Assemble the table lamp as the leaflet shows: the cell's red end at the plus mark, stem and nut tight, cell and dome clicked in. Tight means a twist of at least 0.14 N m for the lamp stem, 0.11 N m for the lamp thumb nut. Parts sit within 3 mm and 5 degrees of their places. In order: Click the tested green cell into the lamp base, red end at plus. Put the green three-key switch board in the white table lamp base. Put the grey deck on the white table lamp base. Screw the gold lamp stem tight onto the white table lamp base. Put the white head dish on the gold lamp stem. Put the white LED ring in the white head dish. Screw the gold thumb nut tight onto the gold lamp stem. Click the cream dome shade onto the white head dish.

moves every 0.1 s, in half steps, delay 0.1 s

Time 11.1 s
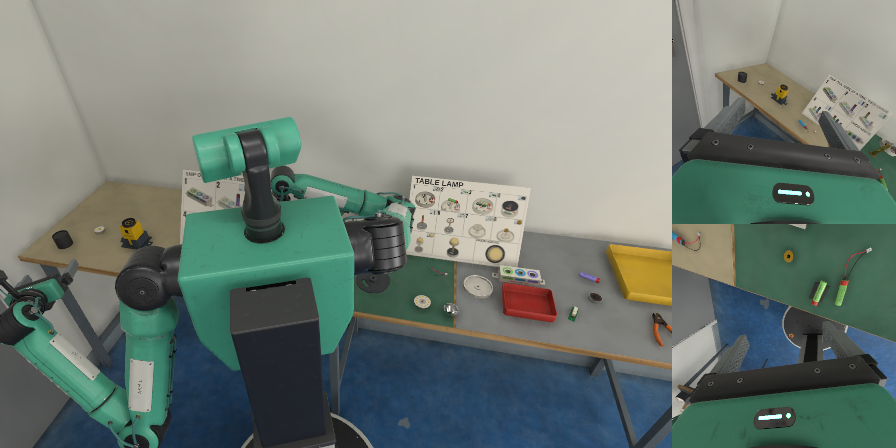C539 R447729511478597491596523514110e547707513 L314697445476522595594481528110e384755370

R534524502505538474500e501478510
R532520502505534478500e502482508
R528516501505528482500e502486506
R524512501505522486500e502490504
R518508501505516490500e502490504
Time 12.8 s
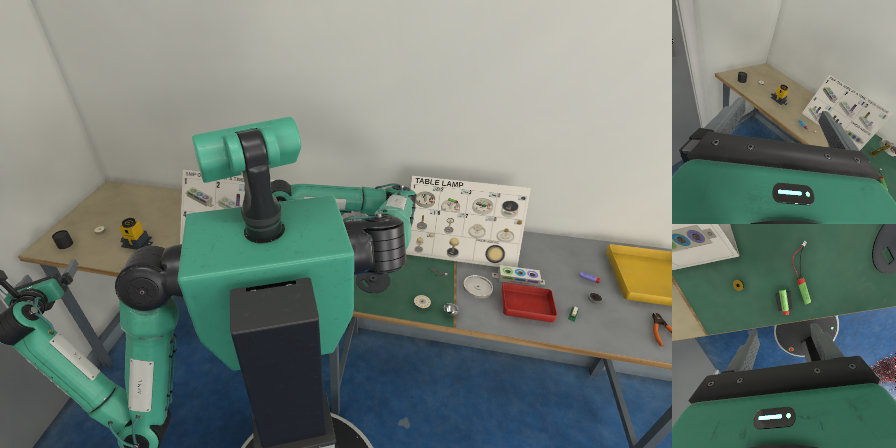C539 R457744512500600500597500477058e549700516 L314697445476522595594481528110e384755370

R502602496
R502596498
R502574496502500502500
R502546496
R502522498
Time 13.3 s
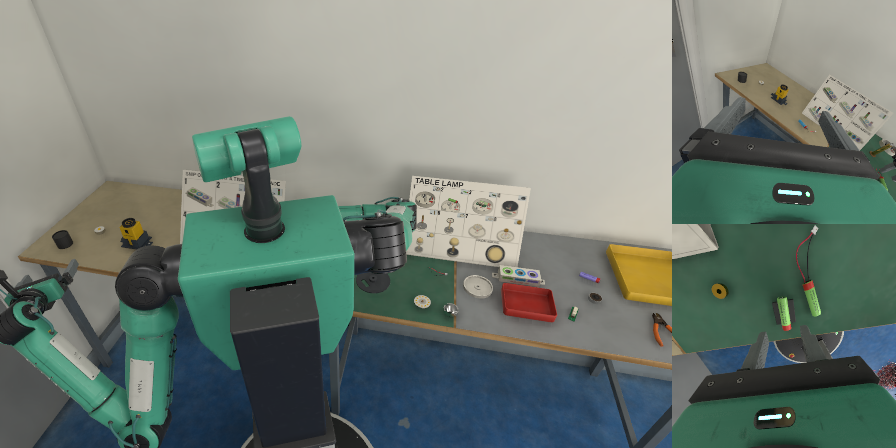C539 R458765511500600500597500478047e550709512 L314697445476522595594481528110e384755370

hold
hold
hold
R504508504500502500500
R508522506
R508542506
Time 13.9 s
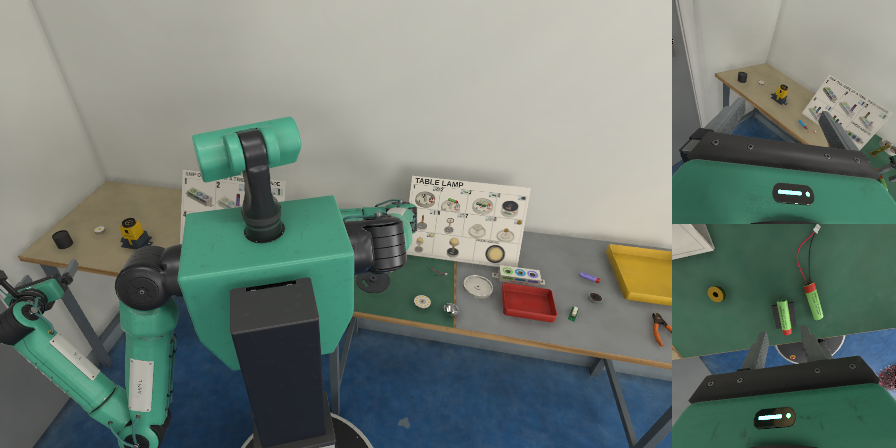C539 R458769512500600500597500477047e551711510 L314697445476522595594481528110e384755370

R504552502
R502548500
R502536498
R502522498
R502512498
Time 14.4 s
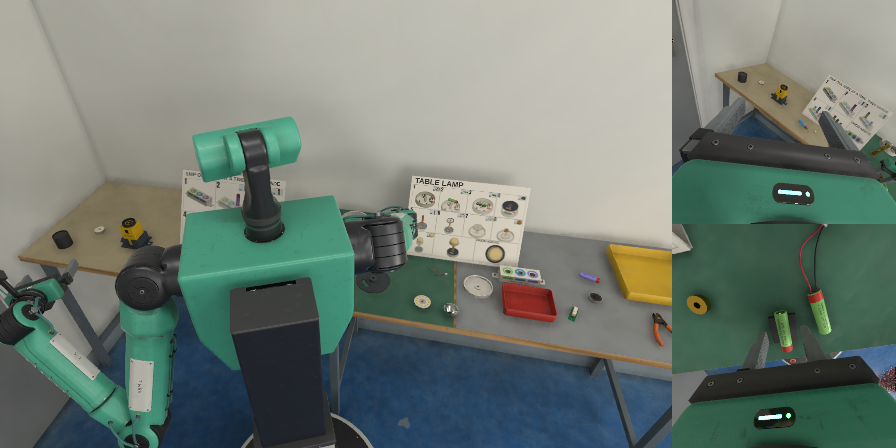C539 R459780513500600500597500477047e550715508 L314697445476522595594481528110e384755370

R500504498500502500500
R500500498
hold
R502498500500500500460
R502498500500500500460
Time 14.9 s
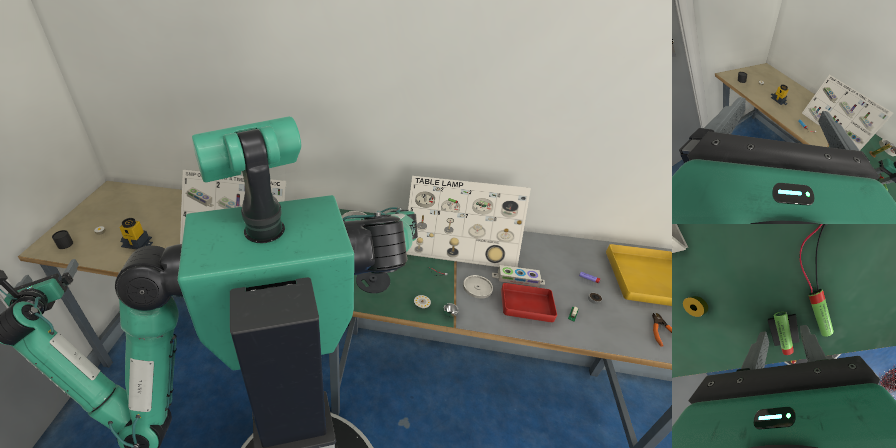C539 R459781513500600500597500476047e550715508 L314697445476522595594481528110e384755370

R502498498500500500460
hold
R502498498
R502488500
R502476500
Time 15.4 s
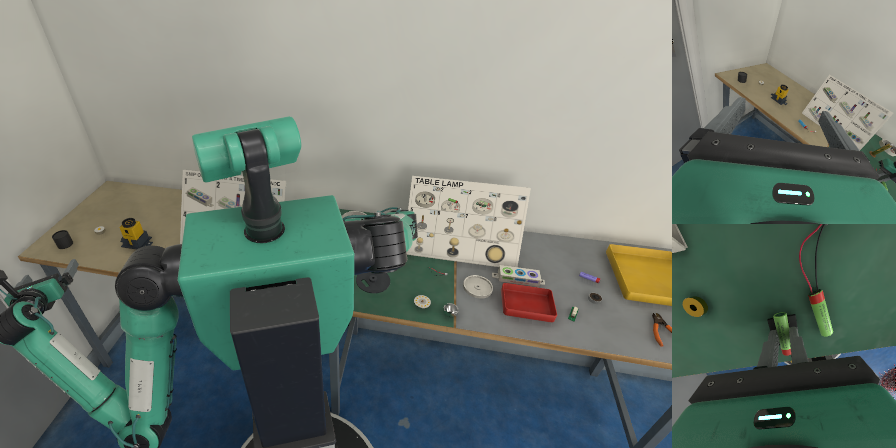C539 R459781513500600500597500476017e550715508 L314697445476522595594481528110e384755370

R502460498
R502452498
R500456498
R502468500
hold
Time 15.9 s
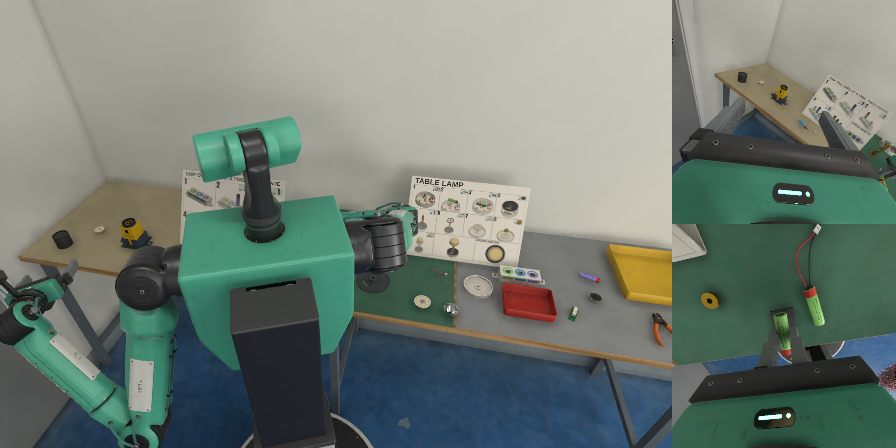C539 R459770513500600500597500476017e551711510 L314697445476522595594481528110e384755370

R502494498
hold
hold
R512490507500496500500
R527484515500490502500e528478505
R554482531500482502500e552466501
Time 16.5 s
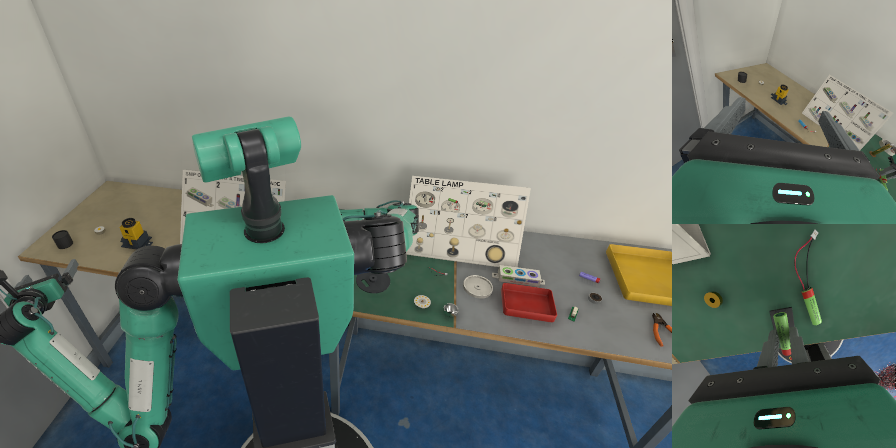C539 R461768515500600500598500479017e553709510 L314697445476522595594481528110e384755370

R578484544500476500500e570460494
R589484559500470500500
R593490565500468500500
R590492571500466500500
R586492575500466500500
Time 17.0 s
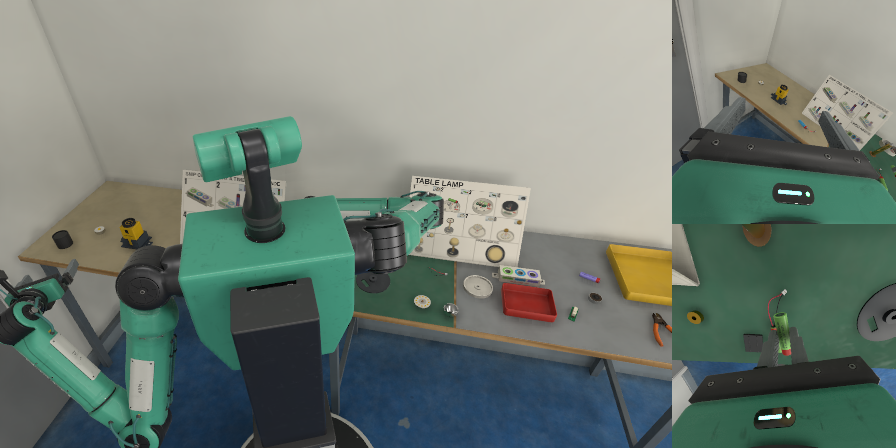C539 R483765530500600500600500506017e572699507 L314697445476522595594481528110e384755370

R580494578500466500500
R578494584502464502500
R572496588500464502500
R567496592500464500500
R561498595502464500500
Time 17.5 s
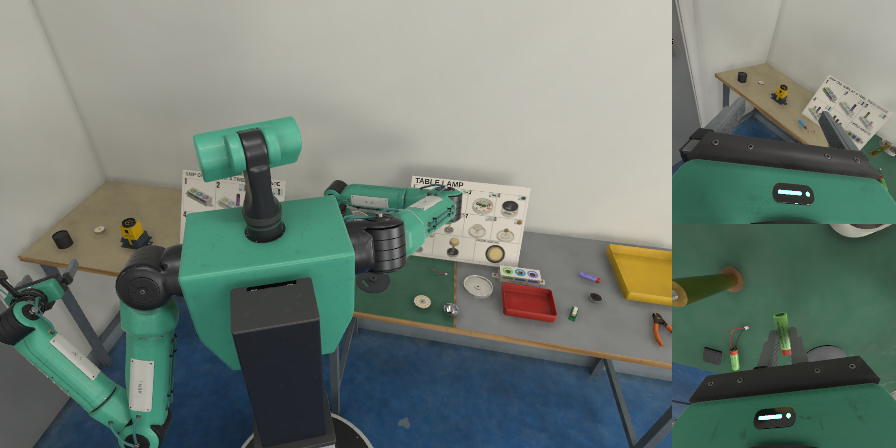C539 R502764550500600499594501535017e580693504 L314697445476522595594481528110e384755370

R555498597502464500500
R547498599500464502500
R543500602500466502500
R539502604502466500500
R531502606502466500500
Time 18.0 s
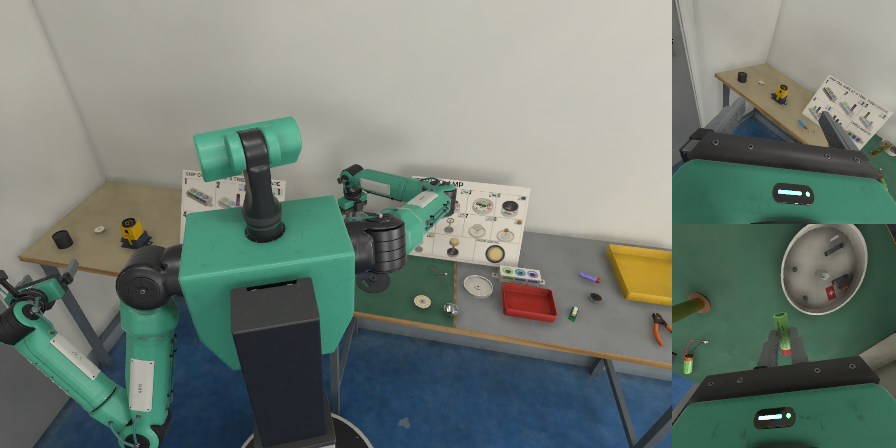C539 R516764578499600499578501563017e576690508 L314697445476522595594481528110e384755370

R525504603502468500500
R519506593502470500500
R512504571502478500500
R506504544502486500500
R501502518
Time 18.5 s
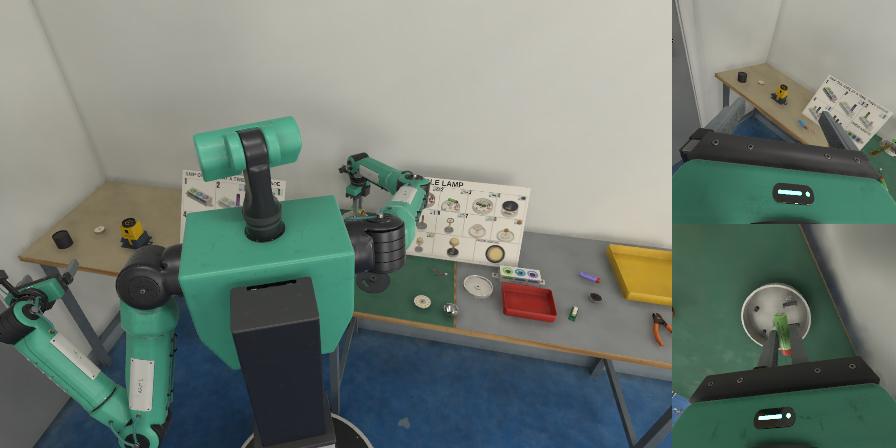C539 R522765602500600499559501581017e556690518 L314697445476522595594481528110e384755370

R500500504
R500498498
hold
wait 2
R498498498
hold
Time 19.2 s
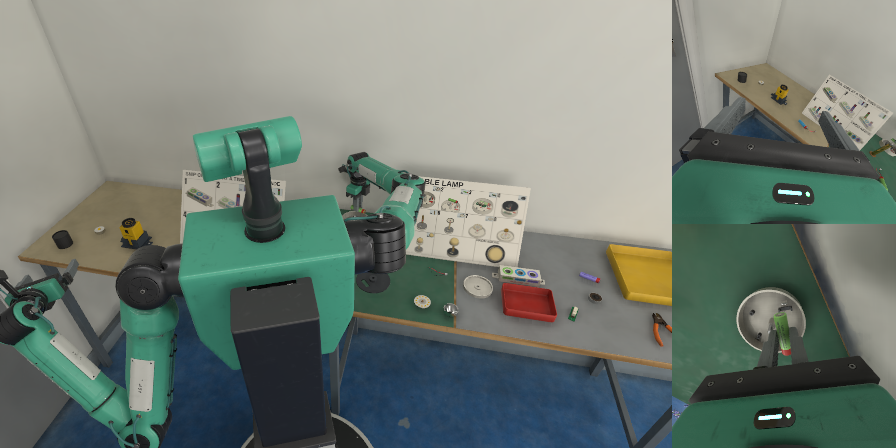C539 R522765603500600500559500581017e554690518 L314697445476522595594481528110e384755370

hold
hold
R504506500
R508516502500504500500
R506530502
R504538500
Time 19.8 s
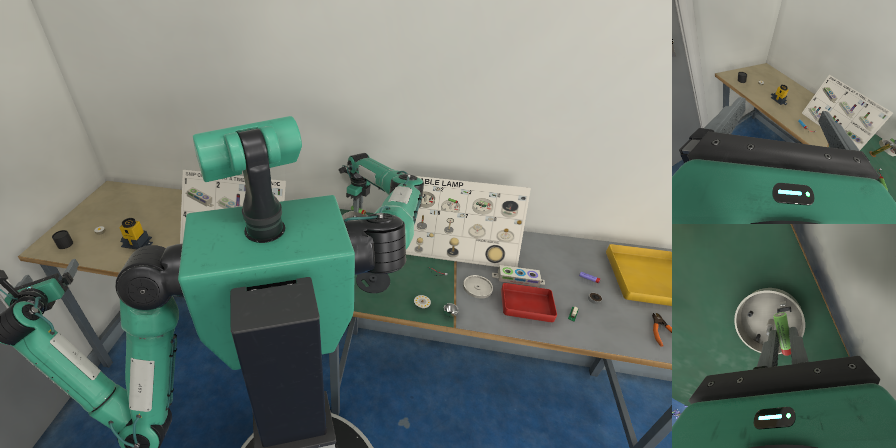C539 R523768604500600500560500580017e552692518 L314697445476522595594481528110e384755370

R502538498
R502530498
R500524496
R500522496
R500520496
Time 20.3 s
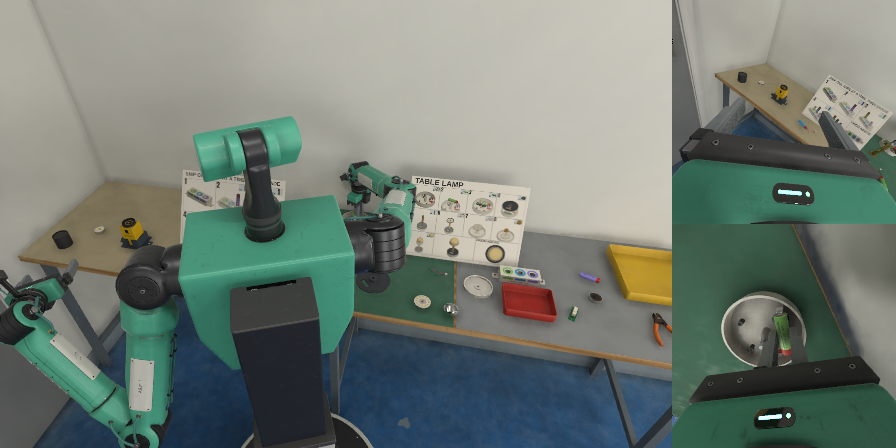C539 R523777604500600500560500580017e547695518 L314697445476522595594481528110e384754370

R500524496
R500520498
R500522498
hold
hold
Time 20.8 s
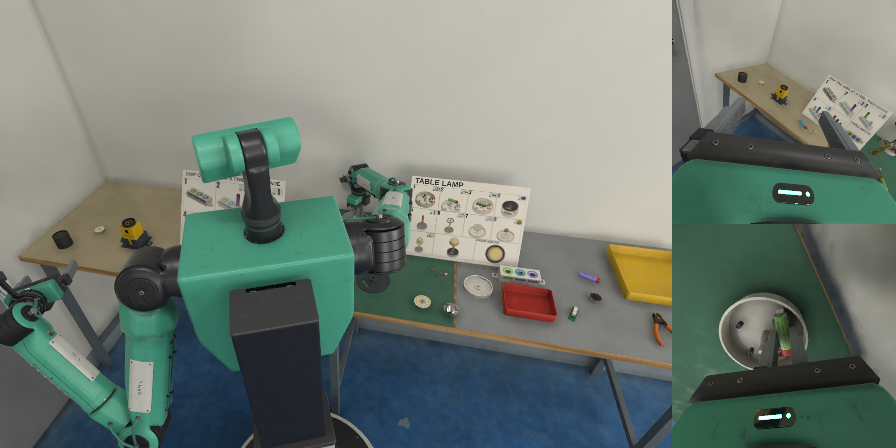C539 R523778604500600500560499580017e545696518 L314697444476521595594481528110e384755370

R502516496
R502510496
R502506498
R500504498
hold
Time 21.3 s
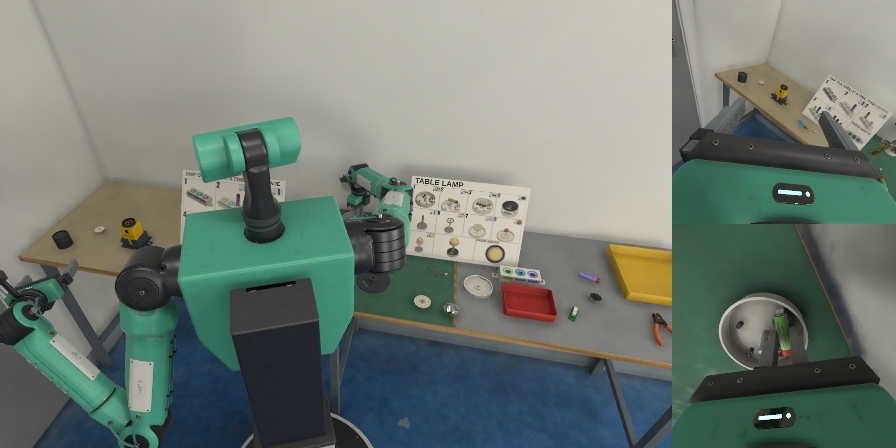C539 R523778604500600500560500580017e546696518 L314697445476522595594481528110e384755370

hold
R500498498
R500496498
hold
R498498496500498500500
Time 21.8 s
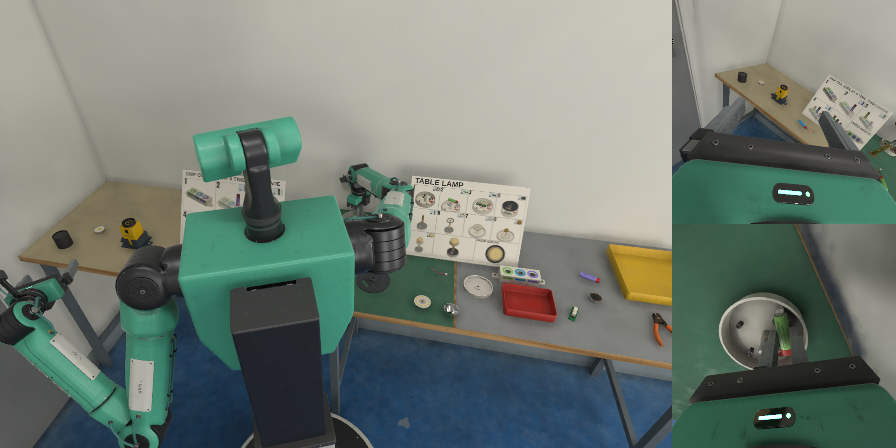C539 R523778604500600500560500580017e547696518 L314697445476522595594481528110e384755370

R498506496
R498514496
R498518496
R498522496
hold
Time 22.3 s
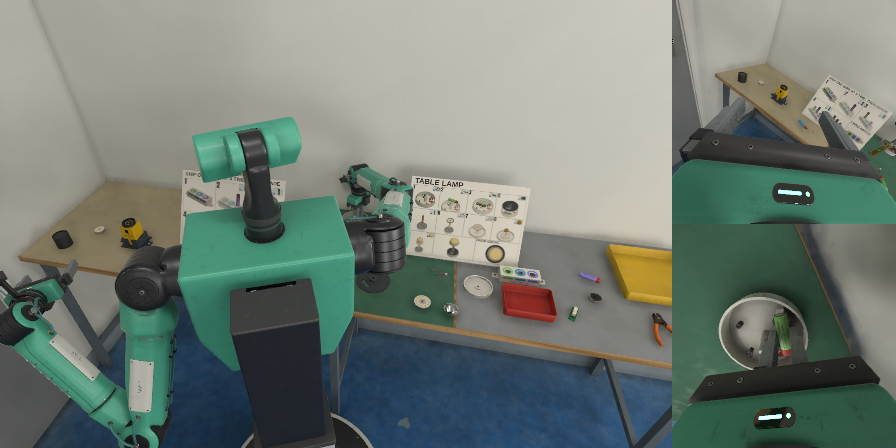C539 R523778604500600500560499580017e546696518 L314697445476521595594481528110e384754370

hold
R500516496
R500510496
R500506496
R500504496
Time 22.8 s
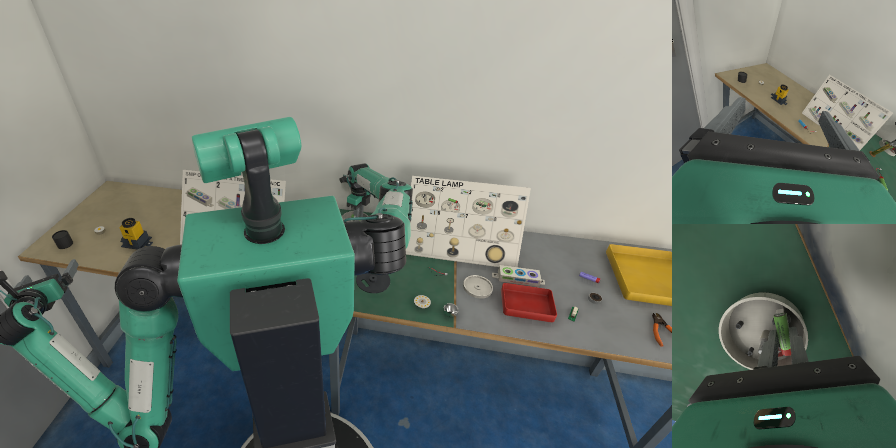C539 R523778604500600500559500580017e546696518 L314697445476522595594481528110e384755370

hold
hold
R498500498
R498498500
R500496500
hold
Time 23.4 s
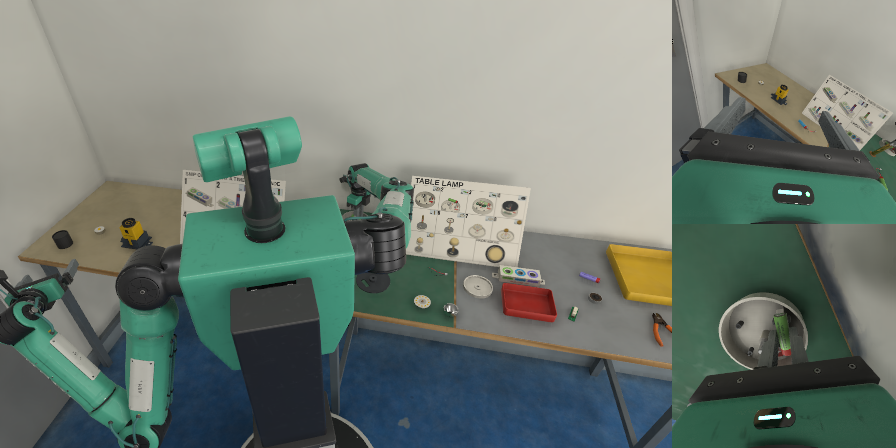C539 R523778604500600500559500581017e546696518 L314697445476522595594481528110e384755370

hold
R500496498500500500515
R500496498500500500504
hold
R498496498
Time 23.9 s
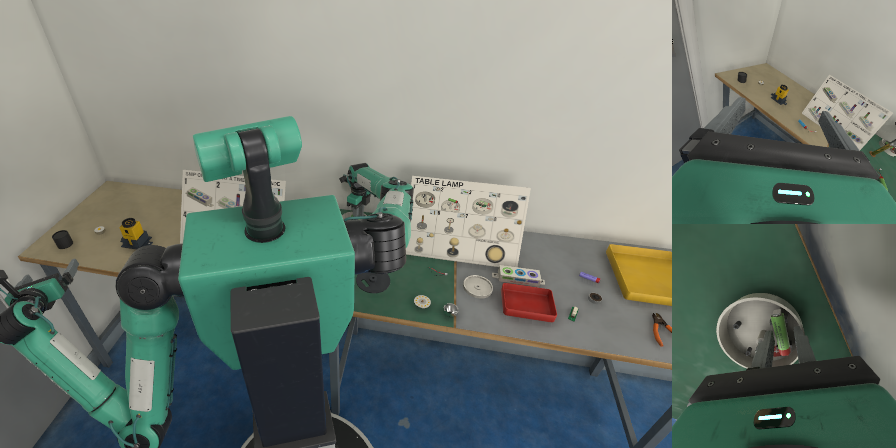C539 R523778604500600499559500581021e546696518 L314697445476522595594481528110e384755370

hold
hold
R502498498
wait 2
R502490498
R502478498
R502458498
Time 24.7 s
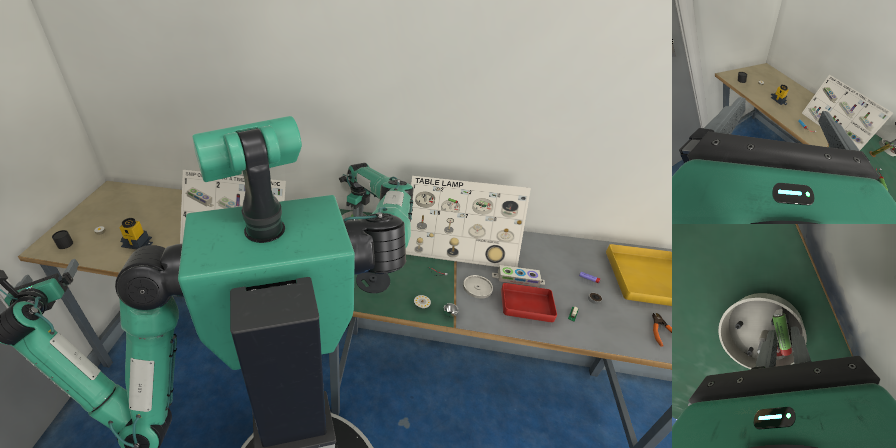C539 R523776604500600499559500581021e548695518 L314697445476522595594481528110e384755370

R502444496
R504422494
R511408489502502502500
R526404471504506504500
R543410452504512504500
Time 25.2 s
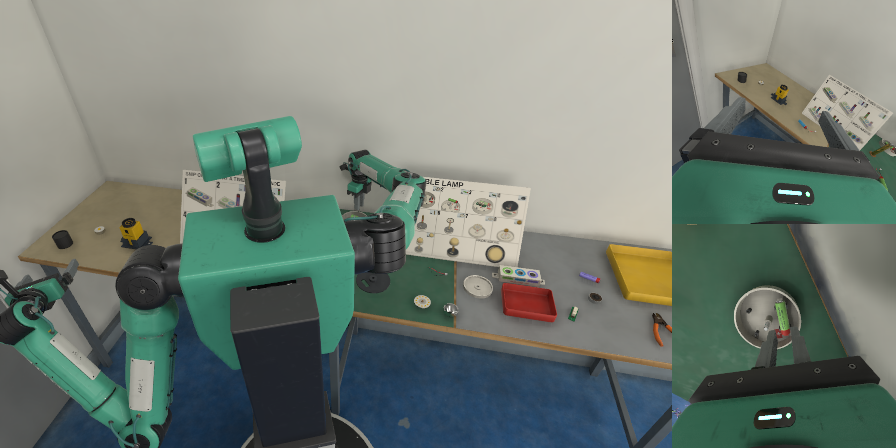C539 R524758603499600501560500580021e563686516 L314697445476522595594481528110e384755370

R555422437504516506500
R564436427506518506500
R570450422506518508500
R570460422506518508500
R574466420506520506500e594474417
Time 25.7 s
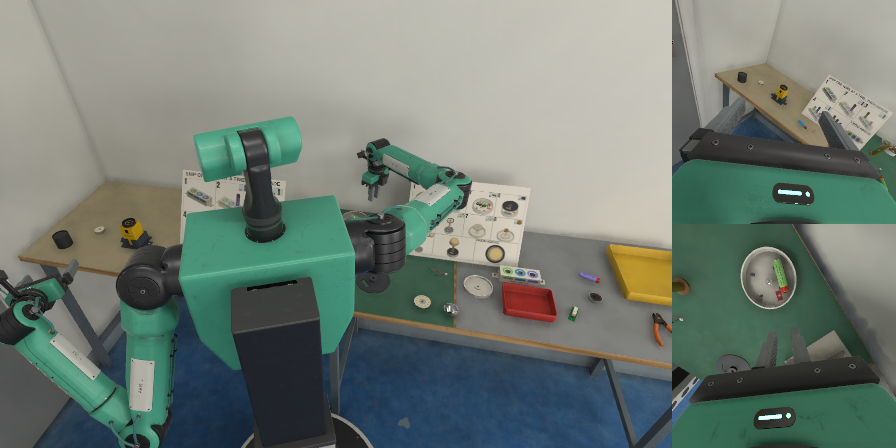C539 R540741585494600507571500570021e592679499 L314697445476522595594481528110e384755370

R576470420506522506500e589470410
R578476418508520508500
R578482418508520506521
R580484420508522506500
R580486422508522506500
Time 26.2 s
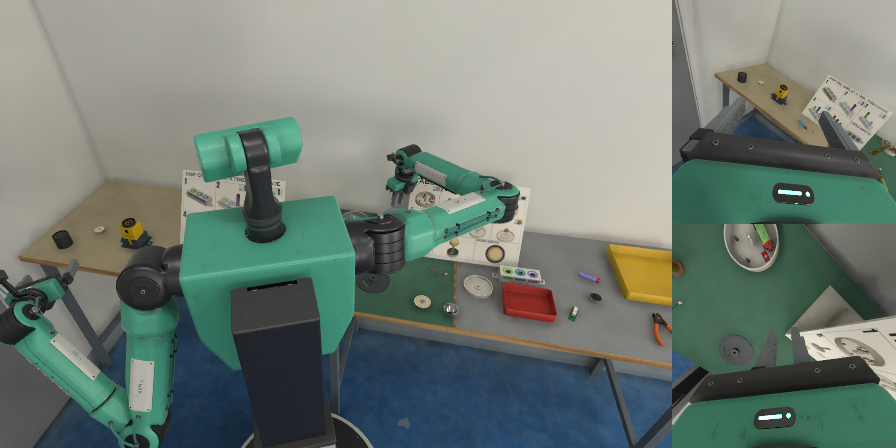C539 R560735563490598516583500556035e614671472 L314697445476522595594481528110e384755370

R582490422508520506500
R582492422510520505500
R584496424510520505500
R586496424510520505500
R586498426510520505500
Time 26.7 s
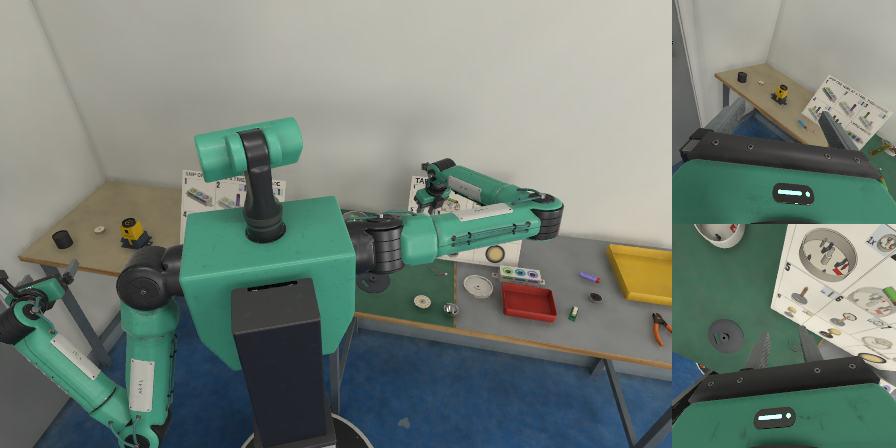C539 R582734543489596527592500539042e624659443 L314697445476522595594481528110e384755370

R586500426510520503500e507456398
R586502428510520503500e501462402
R588502428510522503500e497468402
R590504431510520503500e490464413
R590508433510520503500e488470419
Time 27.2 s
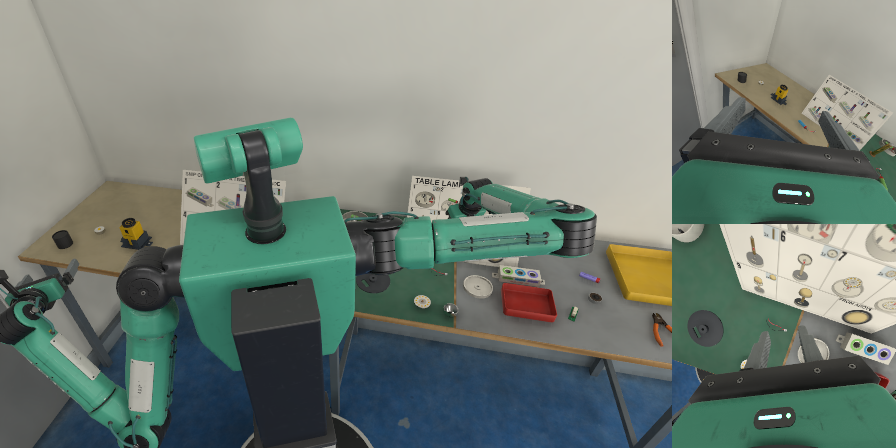C539 R605734524492592538598500520042e624648417 L314697445476522595594481528110e384755370

R590508433510520501500
R591508435512520501500
R593514435512520501500
R593514437510520501500e485502441
R593514439510520499500e485512443
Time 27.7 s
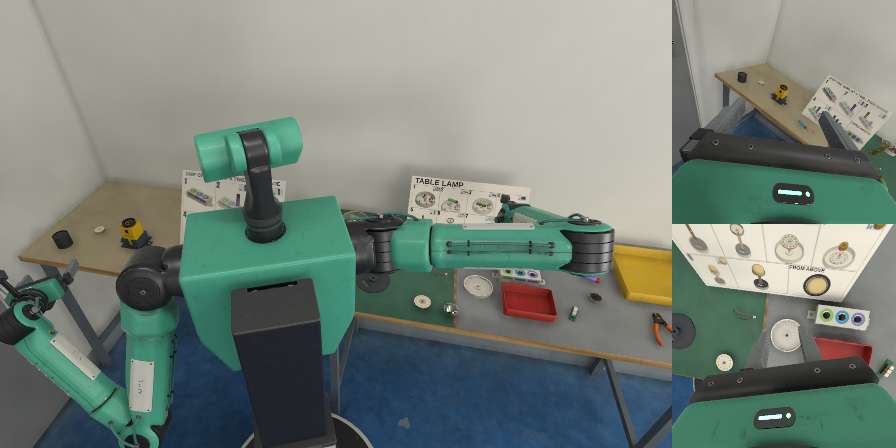C539 R628738508498588547600501504042e620644402 L314697445476522595594481528110e384755370

R595516439512520499500e485520445
R595518439512522499500e486530451
R595520441510520499500e488536457
R595524443510520497500e488546459
R597526443510520497500
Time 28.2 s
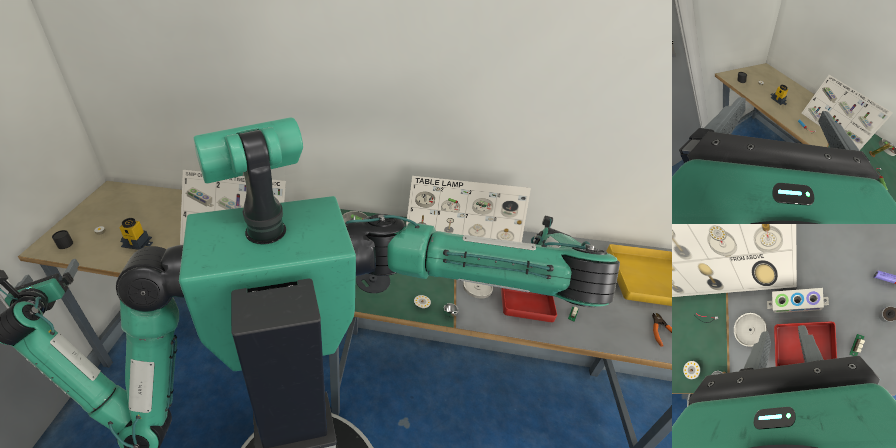C539 R656744490509583556599500483042e616654385 L314697445476522595594481528110e384755370

R595530445510520497500
R595534447510520497500
R593538451510518497500
R589546451508518496500
R576554458508516496500e492582504
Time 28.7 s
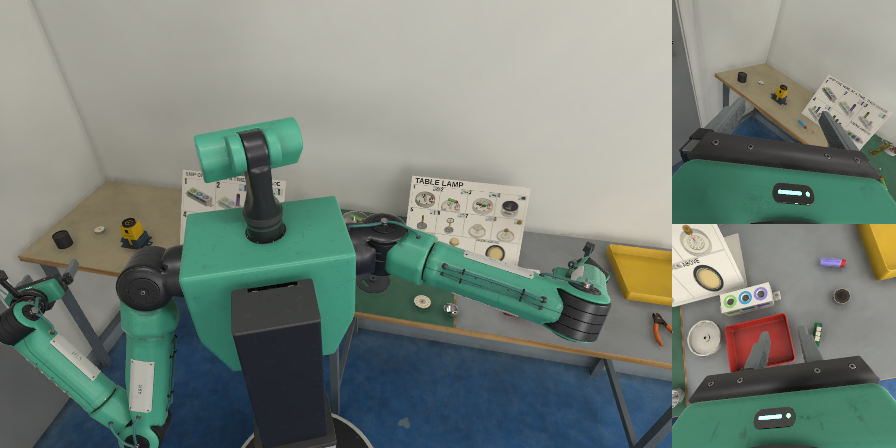C539 R681754475521577560594501466042e613672381 L314697445476522595594481528110e384755370

R562558467506514496500e491582510
R537550480e495558514
R516534491500504498500e497534512
R504514498500502498500e498514506
hold
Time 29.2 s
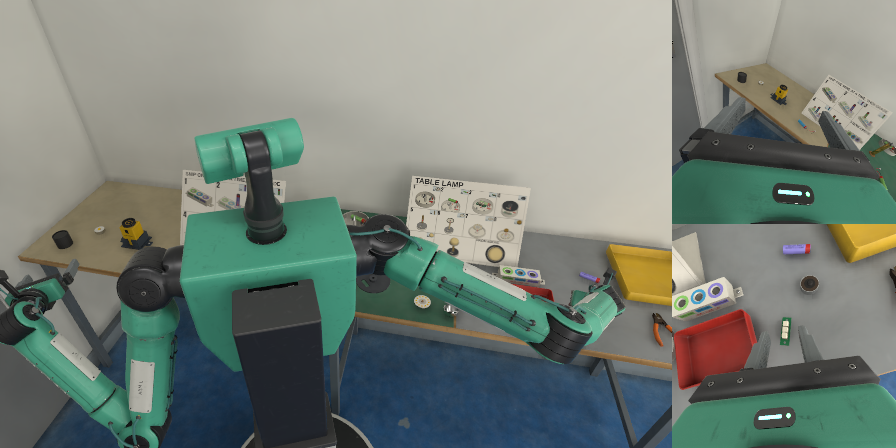C539 R692767469527574561591501459042e612686383 L314697445476522595594481528110e384755370

hold
hold
R498498500
hold
hold
R496498502
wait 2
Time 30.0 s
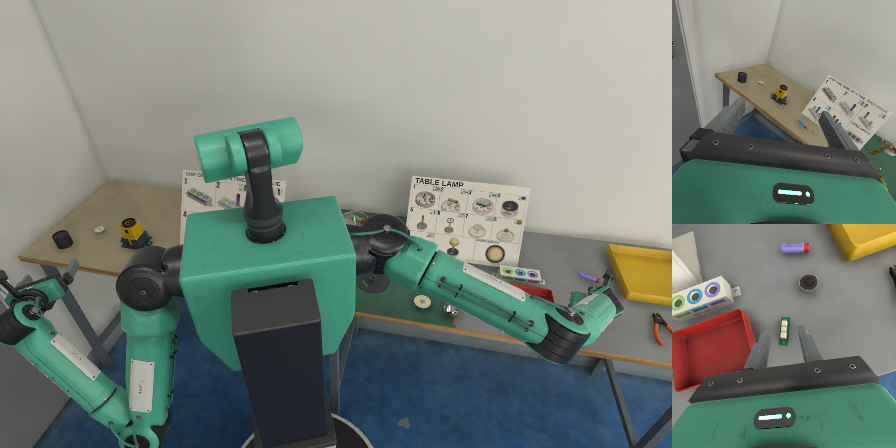C539 R692768469527574561591500459042e612686383 L314697445476522595594481528110e384755370

hold
R498496502500506500500
R498500506500512500500
R497510514500522500500
R499524520500530500500
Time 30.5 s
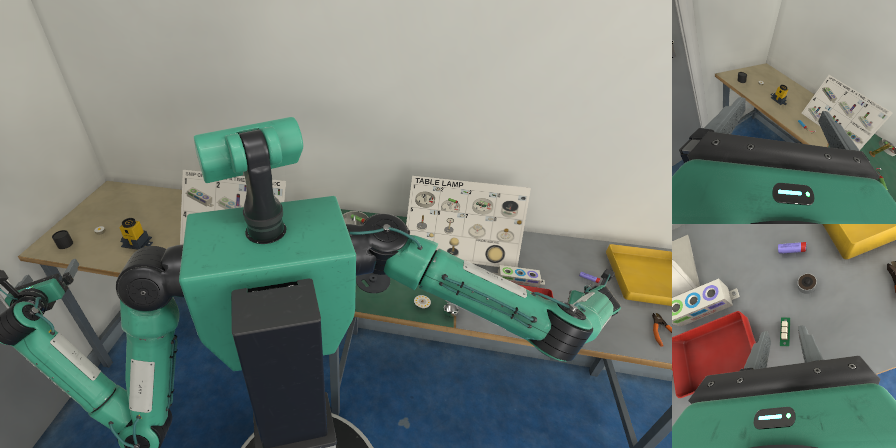C539 R692768470531574559588501453042e613684384 L314697445476521595594481528110e384755370

R503544522500526498500
R507558522500516498500
R509550516500508500500
R507532510
R504518504
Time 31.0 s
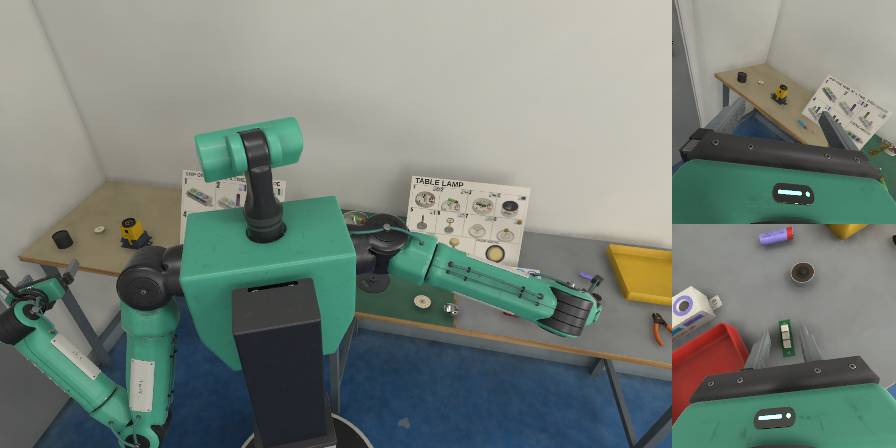C539 R694781476540574554580501439042e618683396 L315697445476522595594481528110e384755370

R500510502
hold
hold
R500498498500500500460
R500498498500500500460
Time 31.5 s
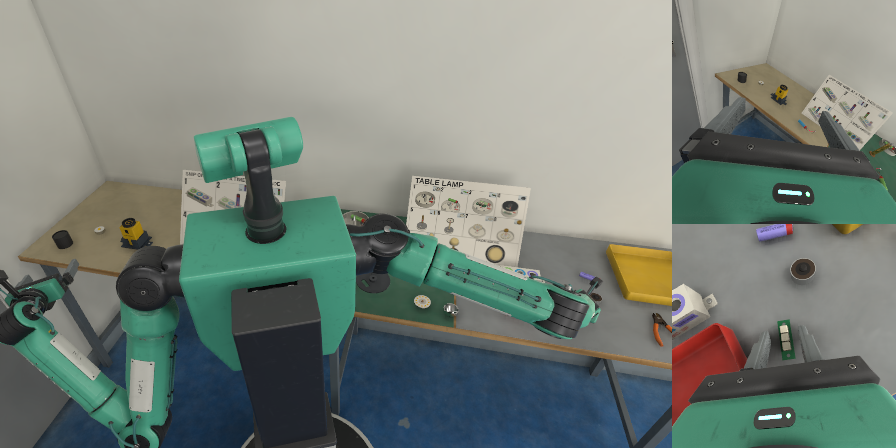C539 R694783476540574554580500440042e618685397 L314697445476522595594481528110e384755370

R498498498500500500460
R498496500500500500479
hold
hold
R498496500
R498488500
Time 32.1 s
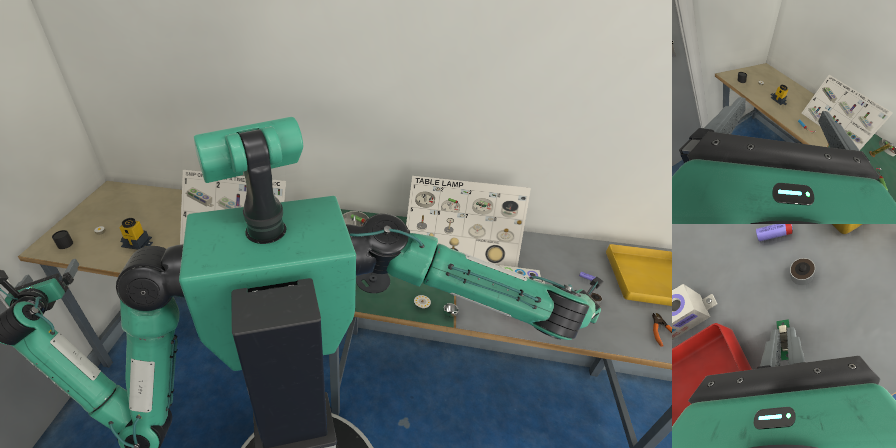C539 R694783476540574554580501440011e618685397 L314697445476522595594481528110e384755370

R498476500
R498460500
R496450502
R496456502
R498470502
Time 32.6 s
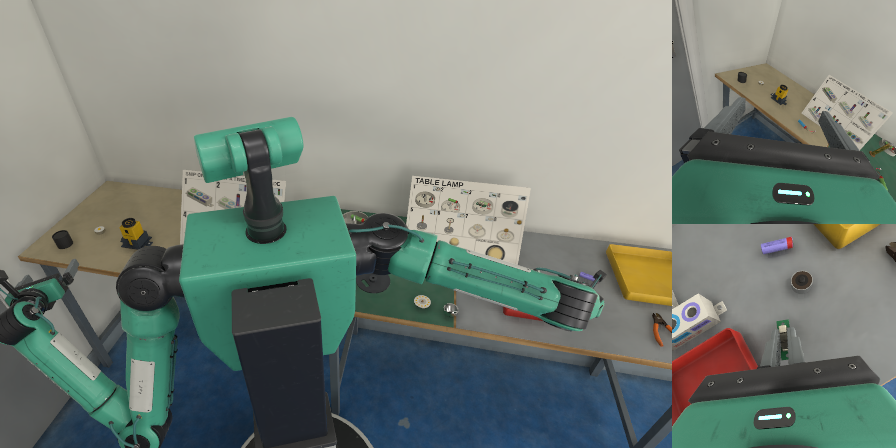C539 R694774476540574554580501439011e619677396 L314697445476522595594481528110e384755370

R498484502
hold
hold
hold
R498484498
R496470500
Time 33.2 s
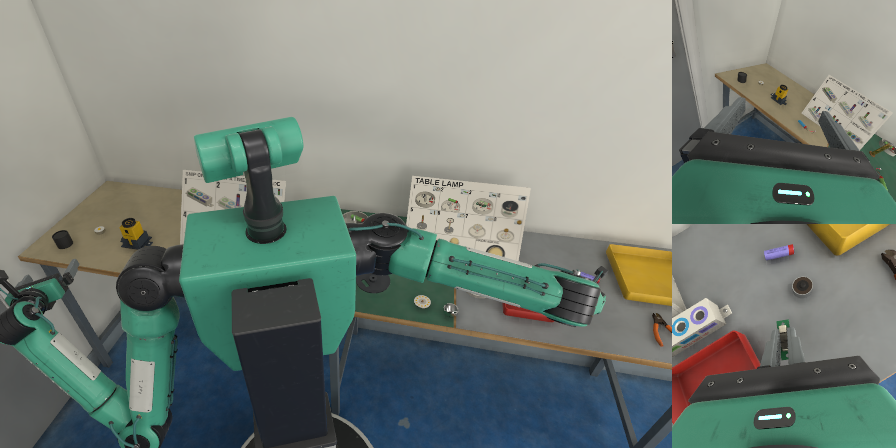C539 R694772476540574554580501440011e619673396 L314697445476522595594481528110e384755370

R492450504498498500500
R488432507
R477414515500494500500
R467402522500492500500
R454400532500488500500e487424483
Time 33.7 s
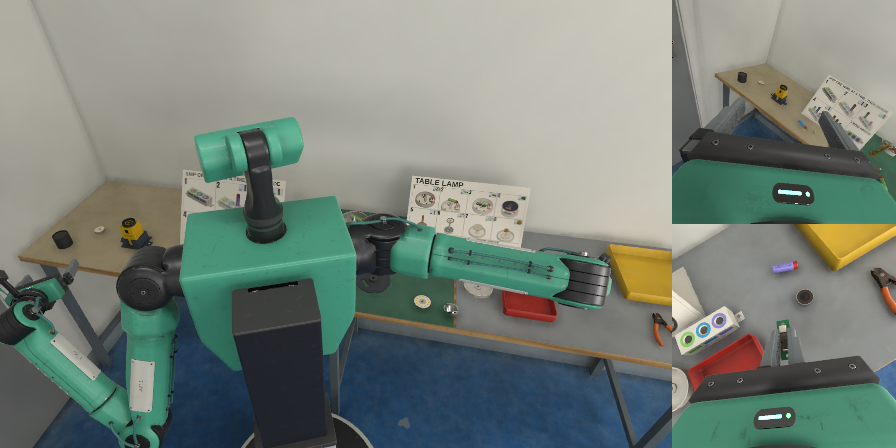C539 R691754478539574554581500442011e620653395 L314697445476522595594481528110e384755370

R442406541502484500500
R433416549502482500500
R425426554500480500500
R419436560500480500500
R413442562500478500500
